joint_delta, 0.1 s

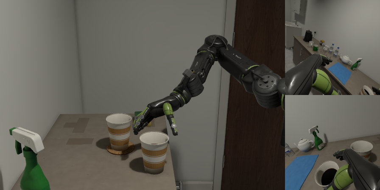R joints 49 119 -59 137 33 -29 141, 407 -407 126, 66 46 -60, 60 -80 5, 96, tips 15 -15 122, 21 109 123, 4 110 124, -12 110 120, -28 107 101. L joints 110 46 -41 134 -96 90 -55, 323 57 378, 26 -81 -52, -96 -25 -10, 96, tips 15 12 123, 21 -106 124, 4 -106 125, -13 -107 122, -28 -104 102. Torso joints 255. Camera 1075 215 556, -66 -67 -32, -71 70 -1

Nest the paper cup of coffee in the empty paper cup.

R507452485498463459514500t500500500i500498501m500499500r500499501l500500500
